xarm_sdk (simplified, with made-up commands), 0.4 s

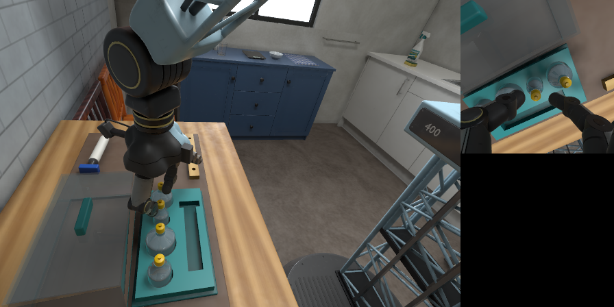R 732 -31 110, -1 -7 -100, -40 -91 6, 35, tips 0 -31 176, 30 124 158, 0 28 178, -30 124 158. Camera 683 320 486, -18 -79 -59, -98 12 14
arm.set_servo_cartesian([732.3, -31.0, 110.3, 176.4, -1.1, -23.5])
arm.set_gripper_position(196)
arm.move_thumb(0.0, -30.6, 175.8)
arm.move_index(30.3, 123.7, 157.9)
arm.move_middle(0.0, 27.8, 177.7)
arm.move_ring(-30.3, 123.7, 158.0)

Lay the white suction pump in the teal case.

arm.set_servo_cartesian([782.5, -88.5, 136.5, 177.2, -1.0, -0.3])
arm.set_gripper_position(197)
arm.move_thumb(0.0, -30.8, 175.7)
arm.move_index(30.3, 124.9, 156.6)
arm.move_middle(0.0, 28.0, 177.6)
arm.move_ring(-30.3, 125.0, 157.4)
